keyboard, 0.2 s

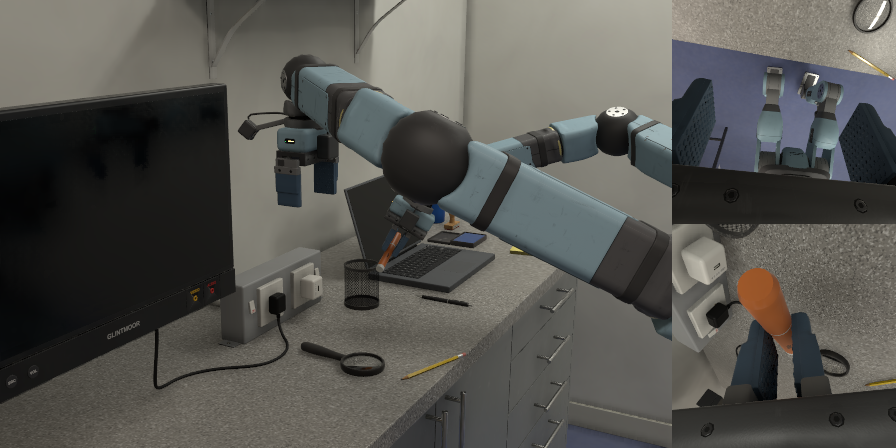R 116 485 1677, -50 86 -3, 86 49 -15, 15. L -46 270 1248, 0 100 0, 51 0 86, 94. Camera 648, 0 25 97, 100 1 0

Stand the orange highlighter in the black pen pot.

R> a19 r13 w29 i13 q13 x15
